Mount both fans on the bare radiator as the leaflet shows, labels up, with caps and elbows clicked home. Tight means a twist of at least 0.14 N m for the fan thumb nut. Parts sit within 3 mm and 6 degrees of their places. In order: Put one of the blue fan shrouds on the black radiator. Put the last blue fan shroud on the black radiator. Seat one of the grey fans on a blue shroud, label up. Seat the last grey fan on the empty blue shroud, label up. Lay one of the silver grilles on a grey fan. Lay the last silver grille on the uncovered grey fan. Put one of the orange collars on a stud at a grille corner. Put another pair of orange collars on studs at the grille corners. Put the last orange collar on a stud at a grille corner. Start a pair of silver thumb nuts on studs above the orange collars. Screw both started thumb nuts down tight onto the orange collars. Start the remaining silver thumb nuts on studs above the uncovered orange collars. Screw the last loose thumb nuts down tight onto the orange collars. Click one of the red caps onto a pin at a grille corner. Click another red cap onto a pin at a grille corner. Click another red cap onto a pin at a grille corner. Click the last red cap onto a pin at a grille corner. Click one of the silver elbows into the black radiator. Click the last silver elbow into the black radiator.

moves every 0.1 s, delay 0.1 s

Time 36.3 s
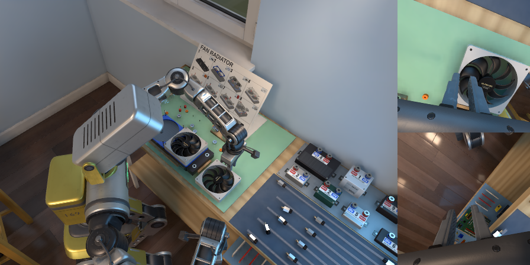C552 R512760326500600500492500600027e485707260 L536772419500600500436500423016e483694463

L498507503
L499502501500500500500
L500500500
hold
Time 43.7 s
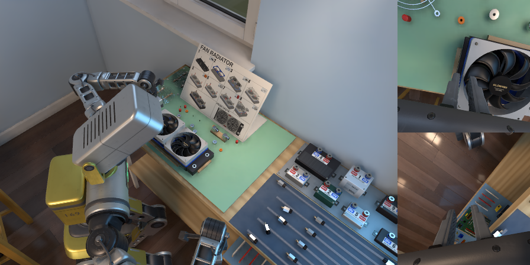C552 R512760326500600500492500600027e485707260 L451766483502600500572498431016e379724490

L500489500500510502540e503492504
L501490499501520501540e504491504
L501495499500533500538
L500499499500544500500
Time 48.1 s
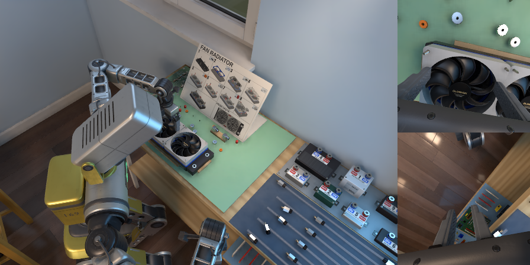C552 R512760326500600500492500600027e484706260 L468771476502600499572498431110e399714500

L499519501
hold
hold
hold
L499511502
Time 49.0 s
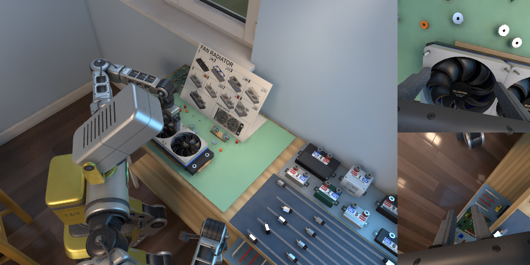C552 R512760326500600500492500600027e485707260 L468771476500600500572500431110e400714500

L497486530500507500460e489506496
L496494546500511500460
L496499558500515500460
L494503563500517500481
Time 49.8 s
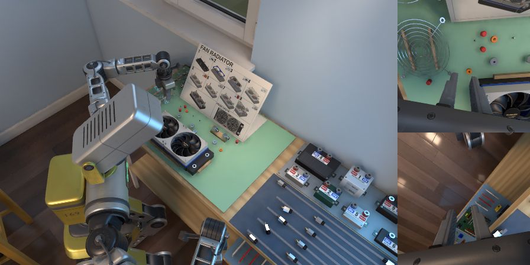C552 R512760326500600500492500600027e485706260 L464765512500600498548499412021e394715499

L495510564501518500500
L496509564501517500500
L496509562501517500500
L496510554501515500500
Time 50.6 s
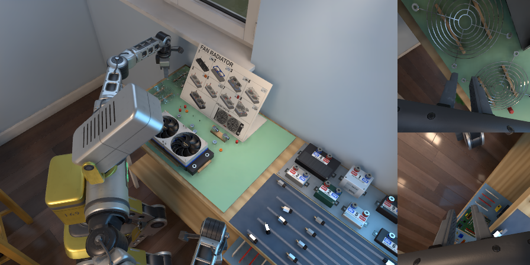C552 R512760326500600500492500600027e485706260 L460773561500600498504498400021e419712503

L501505505
hold
L501500500
hold
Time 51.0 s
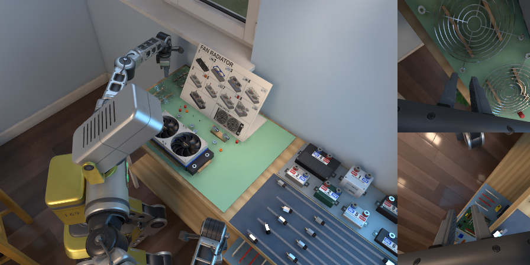C552 R512760326500600500492500600027e485706260 L460776565499600499503499400021e424713503

L500502500
L501507501
L501513502
L501518502500501500500
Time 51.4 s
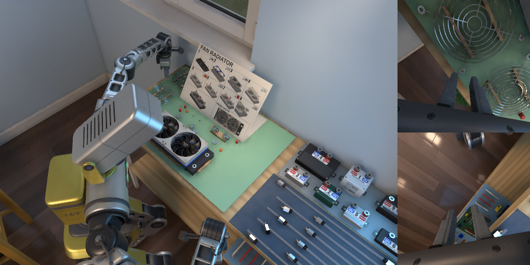C552 R512760326500600500492500600027e485706260 L460777565500600499503499400021e425713503

L501519502
L501515501
L500509501
hold
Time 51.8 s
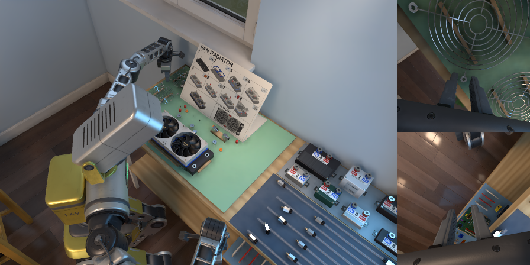C552 R512760326500600500492500600027e485706260 L460784565499600499502499400021e429716502

hold
hold
L500500500500500500478
hold
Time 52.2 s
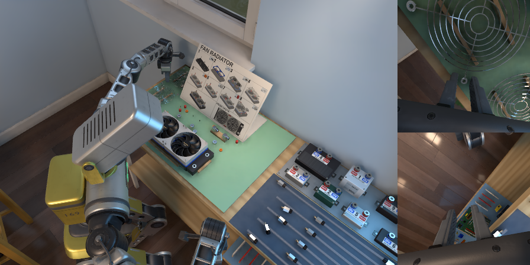C552 R512760326500600500492500600027e485706260 L460785565500600499502499400021e429716502

hold
hold
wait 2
L499494499
L495488498
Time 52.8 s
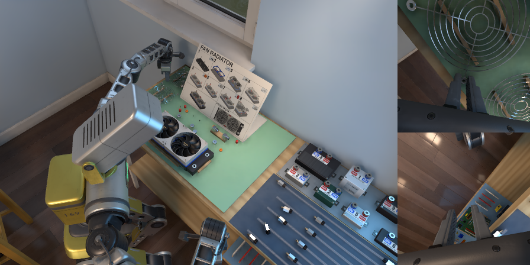C552 R512760326500600500492500600027e485706260 L460785566500600499502499400010e429716502

L481483494
L466481488
L454481481
L450481474500502500500e428507485
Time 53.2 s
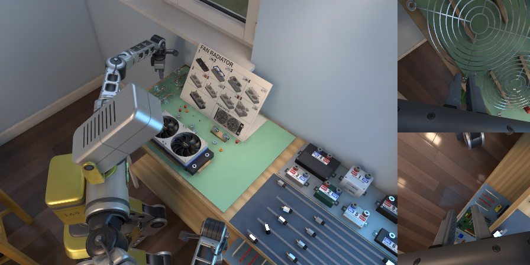C552 R512760326500600500492500600027e485706260 L453778563499600500502500400010e415713503

L454482466499512500500
L462483458499523500500
L475483450499532500500
L490482444499536500500e462506477
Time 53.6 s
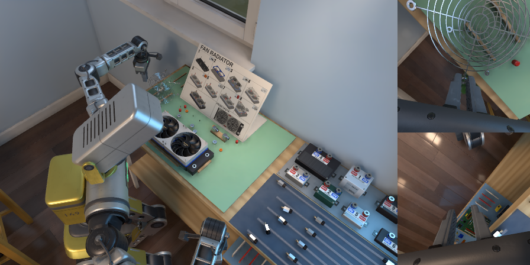C552 R512760326500600500492500600027e485706260 L432770547500600500480500402010e386716495

L507484441499539501500e475504483
L520488441499540501500e489500492
L530492444498541501500e501499501
L537495446498541500500e509499507
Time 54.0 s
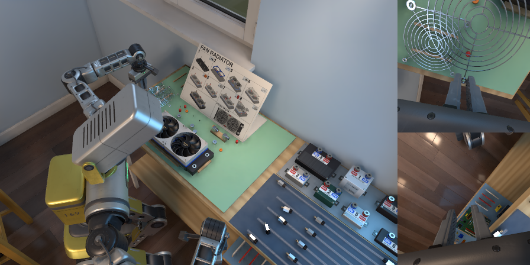C552 R512760326500600500492500600027e485707260 L436764523499600501431500427010e374718487

L542498449498541500500e520497514
L544499452499540500500e528495518
L541500459499536500500e530496518
L535500467499529500500
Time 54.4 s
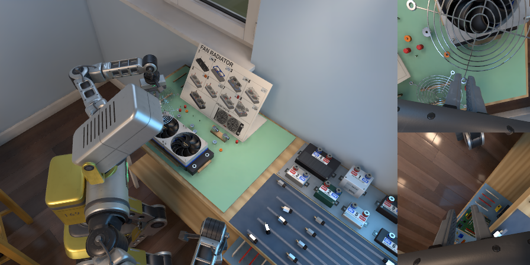C552 R512760326500600500492500600027e485707260 L453763502499600501403499477010e381717492

L525502477499517500500
L515505485499507500500
L507504493
L502503498
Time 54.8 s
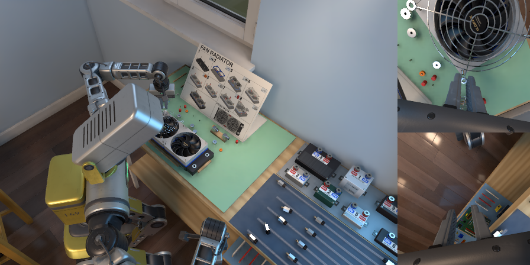C552 R512760326500600500492500600027e485706260 L462764494499600500400499499010e391715497

hold
hold
hold
L501504500500499500500
L501508499
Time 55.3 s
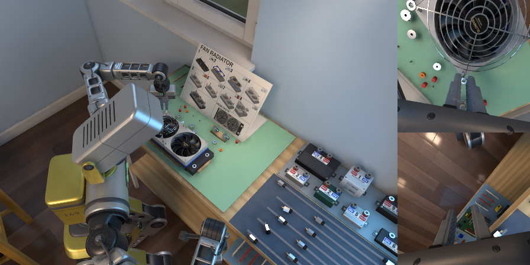C552 R512760326500600500492500600027e485706260 L463764493499600500400499498010e391715497

L500511499500499500500
L499511500
L500511500
L500509500
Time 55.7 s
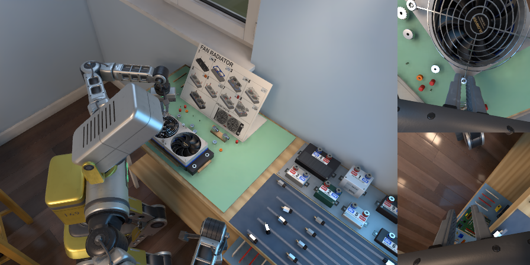C552 R512760326500600500492500600027e485706260 L463769493499600500400499497010e391714497

L500506500
hold
hold
L500500500500500501512
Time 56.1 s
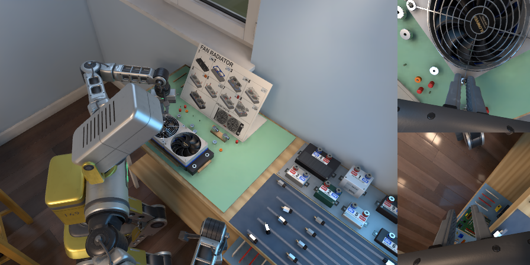C552 R512760326500600500492500600027e485706260 L463771493499600500400499497010e391714497

hold
hold
hold
L500497500
L500491500500500499500
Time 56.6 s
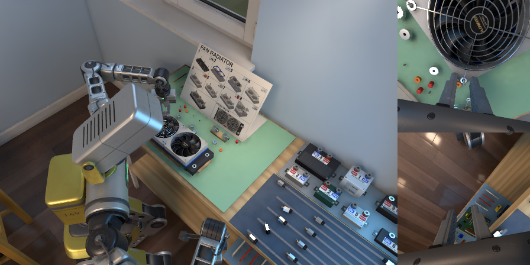C552 R512760326500600500492500600027e485706260 L463771493499600500400499497022e391714498

L499485503
L496482508
L492488519
L486501532e488505494
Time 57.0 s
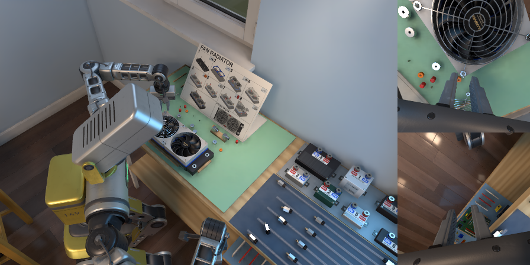C552 R512760326500600500492500600027e485706260 L462765495500600500400500497022e390714497

L483515539e485506493
L483524539500501500500
L486524530
L491520518
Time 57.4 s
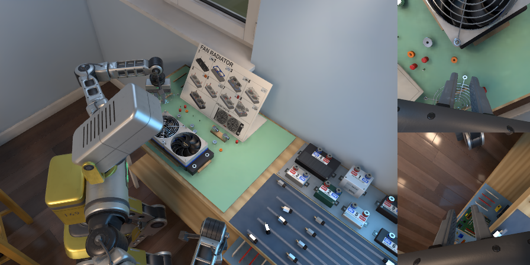C552 R512760326500600500492500600027e485706260 L456770509500600500400500498022e385716495

L497513507
L500505502
L500501500
hold
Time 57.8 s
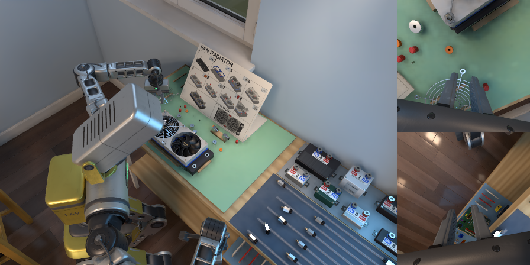C552 R512760326500600500492500600027e485706260 L453776514500600500400500498022e384715494

hold
L500504500
L501509500
L501516500
L501519500
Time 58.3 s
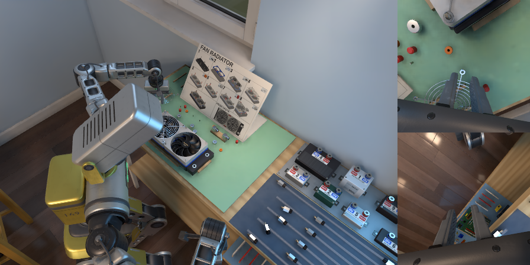C552 R512760326500600500492500600027e485706260 L453778514500600500400500498022e385715494

L501517500
L501512500
L500506500
hold
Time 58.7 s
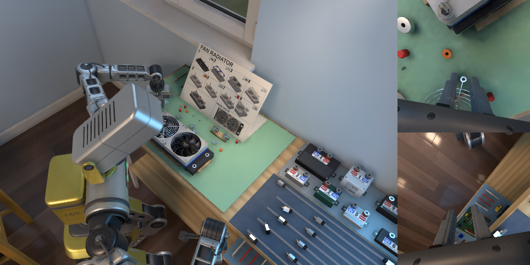C552 R512760326500600500492500600027e485706260 L454784514499600500400499498022e386715495

L500500500
L500500500500501500478
hold
L500500500500500500500
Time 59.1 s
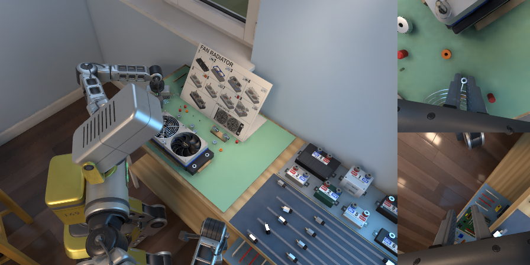C552 R512760326500600500492500600027e485706260 L454785514499600500400499498010e386715495

hold
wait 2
L500493499
L498485496e495504497
L496475486e488504494
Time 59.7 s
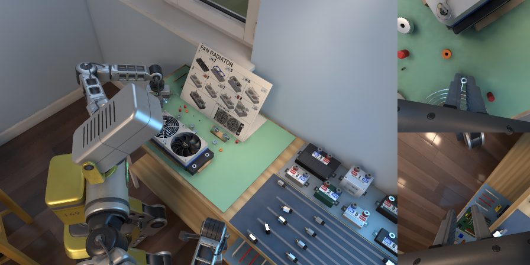C552 R512760326500600500492500600027e485706260 L454783514499600500400499498010e386714495

L495468474e487502493
L499463462e491502495
L506464454e502500501
L513474448e514498507
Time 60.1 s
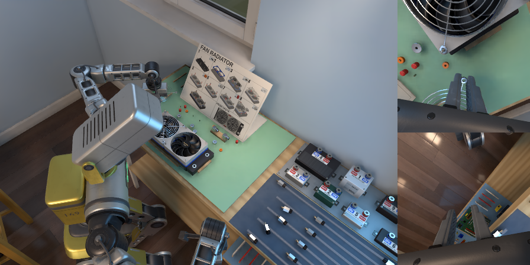C552 R512760326500600500492500600027e485706260 L453769502500600501400500498010e381716492

L518484443e523498512
L523492442e533495516
L525497442e545494517
L526500442
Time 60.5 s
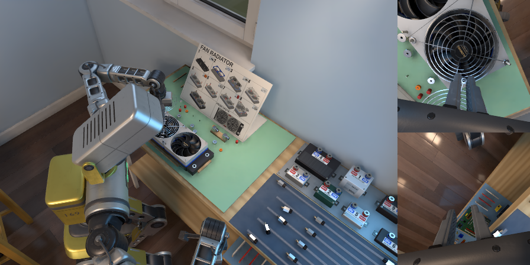C552 R512760326500600500492500600027e485706260 L461763478499600501400499498010e390715497

L527499442
L528499443
L530499443
L530500443
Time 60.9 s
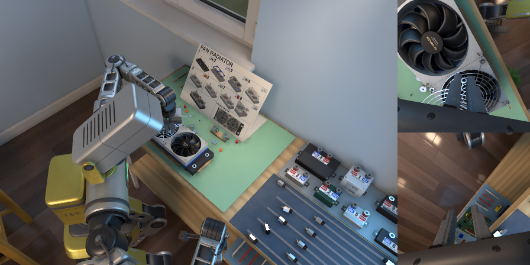C552 R512760326500600500492500600027e485706260 L472763454499600501400499498010e416711503

L530499445e576489484
L528500450e567489478
L525500456
L518503468
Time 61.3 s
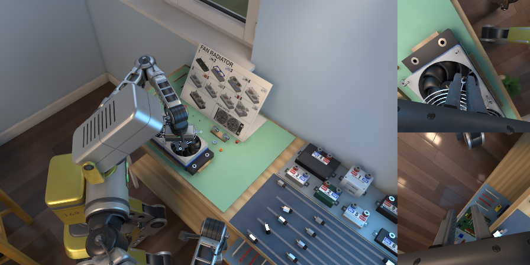C552 R512760326500600500492500600027e485706260 L483762434499600501400499498010e449707497

L511504481
L505504492
L502503498
hold
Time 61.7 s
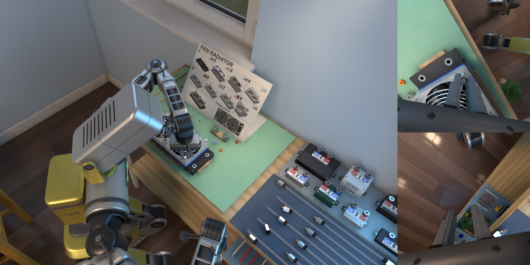C552 R512760326500600500492500600027e485706260 L489764425499600500400499498010e460707491

hold
hold
L500504501
L500509501501499500500
L500512501
